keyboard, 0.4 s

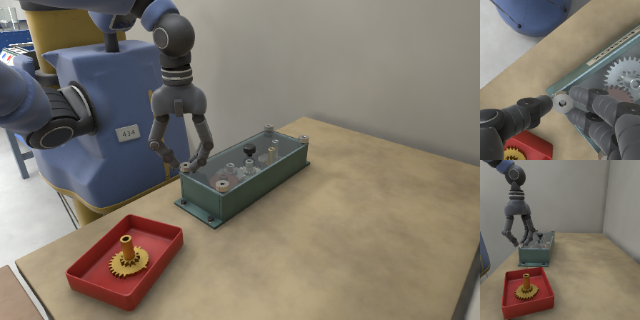R -124 357 646, -1 100 -1, 99 1 14, 19, tips 0 -21 175, 15 21 178, -15 20 178. Base. Camera 1283, 0 48 88, 100 0 0

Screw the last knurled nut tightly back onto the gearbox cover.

> d1 r10 z14 thumb 0 -6 1 index 0 6 -1 middle 0 7 0
